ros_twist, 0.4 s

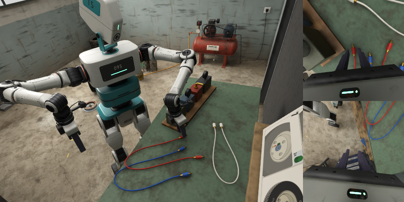R 420 -340 198, -1 2 -100, 100 10 -1, 34. L 513 169 46, 2 21 -98, 100 -10 0, 34. Base. Camera 1117 -284 853, -72 35 -60, 50 86 -11

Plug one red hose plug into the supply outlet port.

right_twist: {linear: {x: 0.000, y: 0.000, z: 0.000}, angular: {x: 0.00, y: 0.00, z: 0.00}}
right_gripper: {position: 0.034}
left_twist: {linear: {x: 0.000, y: -0.004, z: -0.074}, angular: {x: 0.00, y: -0.02, z: -0.04}}
left_gripper: {position: 0.034}
cmd_vel: {linear: {x: 0.000, y: 0.000}, angular: {z: 0.000}}
